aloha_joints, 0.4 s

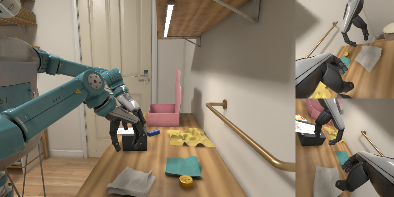R joints 67 25 -62 104 40 -77 37, 536 -36 133, 1 1 -100, 86 51 2, 38, tips 15 20 125, 21 73 126, 4 74 125. L joints 78 43 -78 112 51 -63 40, 526 113 132, 2 0 -100, -85 52 -2, 38, tips 15 -20 125, 21 -73 125, 4 -73 125. Torso joints 260. Base. Camera 637 -543 378, -7 98 -19, 100 7 0
[1.367, 0.749, -1.355, 1.948, 0.891, -1.100, 0.701, 0.40, 0.015, -0.020, 0.125, 0.021, -0.073, 0.125, 0.004, -0.073, 0.125, 1.162, 0.431, -1.088, 1.819, 0.705, -1.344, 0.638, 0.40, 0.015, 0.020, 0.125, 0.021, 0.073, 0.126, 0.004, 0.074, 0.125, 0.260, 0.000, 0.000, 0.000]

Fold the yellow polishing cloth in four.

[1.367, 0.750, -1.355, 1.946, 0.893, -1.097, 0.699, 0.40, 0.015, -0.020, 0.125, 0.021, -0.073, 0.125, 0.004, -0.073, 0.125, 1.163, 0.428, -1.089, 1.815, 0.705, -1.344, 0.637, 0.40, 0.015, 0.020, 0.125, 0.021, 0.073, 0.126, 0.004, 0.074, 0.125, 0.260, 0.019, 0.038, 0.000]
